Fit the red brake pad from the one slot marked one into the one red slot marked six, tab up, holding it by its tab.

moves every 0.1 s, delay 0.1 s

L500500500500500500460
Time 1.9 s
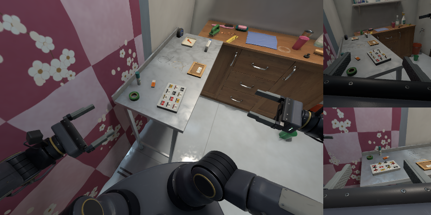C553 R583594326418508556557500582110e597567226 L451597311571507570568520429110e425534222

L506502504498499501460
R499499500 L517504511495496502460
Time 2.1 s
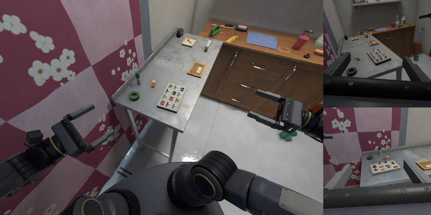C553 R583594326418508556557500582110e597567226 L453598312571508570568520429110e425534221

L529507520491494503500
L538510526488492504500
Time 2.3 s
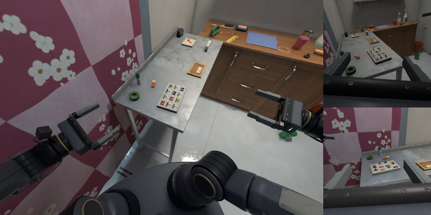C553 R583594326418508556557500582110e597567226 L458599316568514572570517431100e425534220

L540512527487491504460
L538512524488491504460
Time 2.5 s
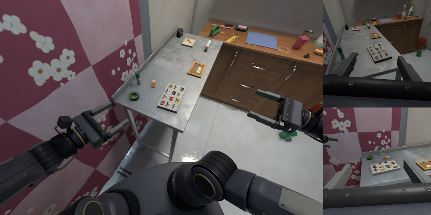C553 R583594326418508556557500582110e596567226 L467602322562523575574513434071e422535222

L533511520489492504460
L521508513493495503471
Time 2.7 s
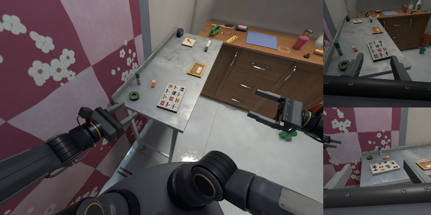C553 R583594326418508556557500582110e596567226 L474604326557530576578510438042e420535227

L512505507496497501500
L506503504497498500500
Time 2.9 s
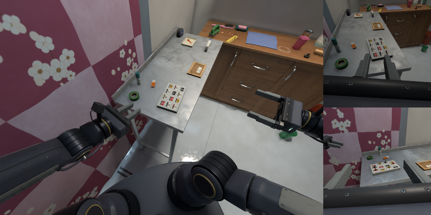C553 R583594326418508556557500582110e596567226 L477605328555533577579509439028e418535230

L506502504498499501500
L506502505498499501500
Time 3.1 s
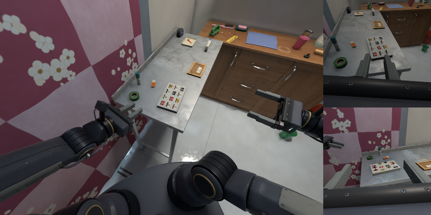C553 R583594326418508556557500582110e596567226 L479606329554535576579508440028e418535232

L506503504498499501500
L506502504498499500500
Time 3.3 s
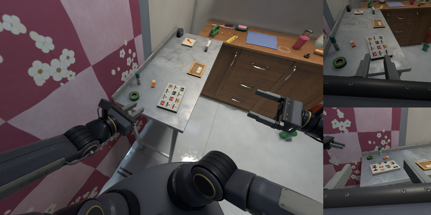C553 R583594326418508556557500582110e596567226 L480606330553537576580508440028e418535234

L506502504498498501500
L506502504498498501500
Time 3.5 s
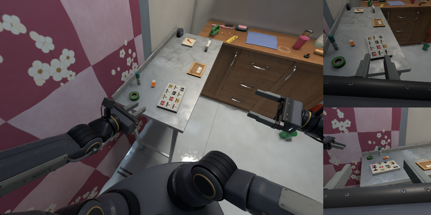C553 R583594326418508556557500582110e596567226 L482607331552538576581507441028e417535236

L507503504497499500500e505498509
L506504504497499500500e510496508
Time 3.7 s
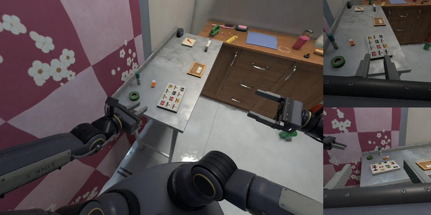C553 R583594326418508556557500582110e596567226 L483607332551540576581506442028e418534238

L507503504498499501500e514495505
L507503504498498501500e517495504
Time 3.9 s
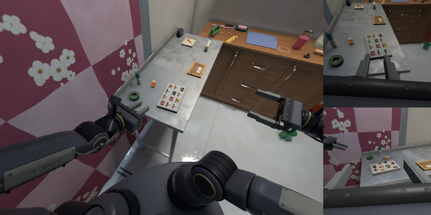C553 R583594326418508556557500582110e596567226 L485608333550541576582506442028e421533239

L508503505497498501500e521494504
L508503506497498501500e523494504
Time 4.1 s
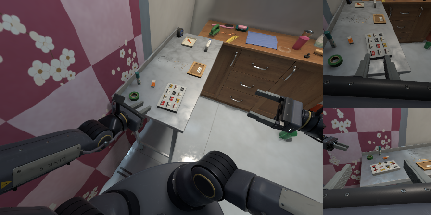C553 R583594326418508556557500582110e596567226 L487609334549543576582505444028e425532240

L508504507498498501500e523495505
L508504507498497501500e522496505
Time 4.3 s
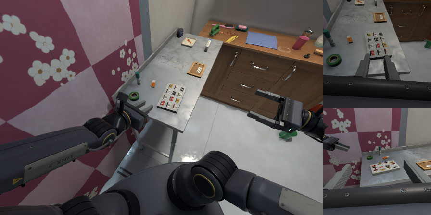C553 R583594326418508556557500582110e596567226 L489610335548545575583505445028e430531242

L507504506497497501500e520497504
L508504506497498501500e520497504
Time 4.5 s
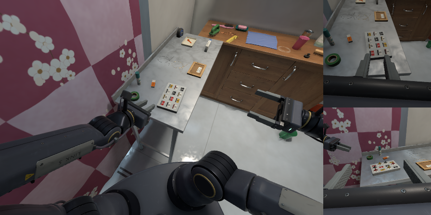C553 R583594326418508556557500582110e596567226 L490611337546547576584504446028e434530242

L508504506497498501500e520498505
L509504506497498501500e520498505
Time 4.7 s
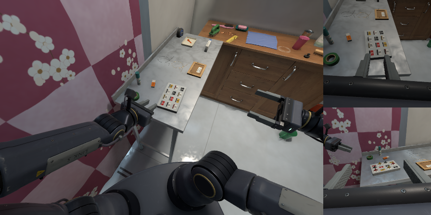C553 R583594326418508556557500582110e596567226 L492612338544549575585504447028e439530244

L516509512494496502500e534499510
L527517521490493503500e552503519
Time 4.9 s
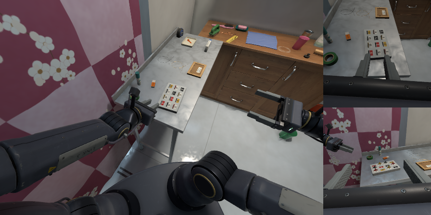C553 R583594326418508556557500582110e597567226 L495613340542552574586503449028e445530246

L535525527487491505500e560508527
L534530528487491505500
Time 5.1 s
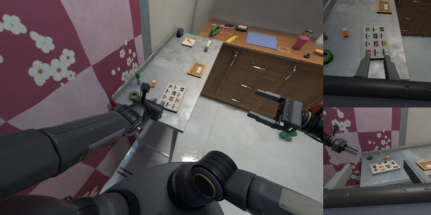C553 R583594326418508556557500582110e596567226 L503618346535561571589501455028e457531251

L528532526488492504500
L520530522492495502500e528516534
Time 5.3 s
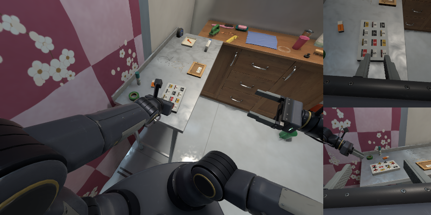C553 R583594326418508556557500582110e596567226 L509626352529568567592501460028e467535258

L512524516496497501500e517513527
L507518511
